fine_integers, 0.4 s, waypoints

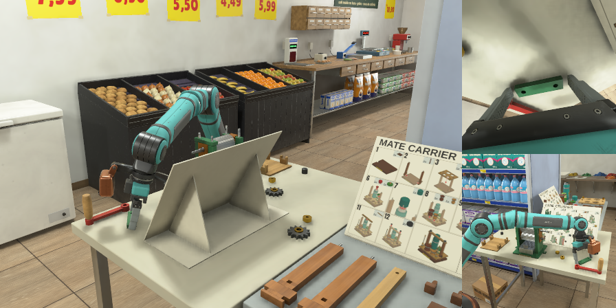R 769 -650 836, -7 -27 -96, 97 -26 0, 110. Base. Camera 1889 -863 1401, -85 42 -31, 44 90 0
76875,-65007,83635,23386,18010,-3328,10978,0,0,0

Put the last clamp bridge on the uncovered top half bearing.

76903,-65029,83883,23397,18022,-3333,8165,-5,13,0
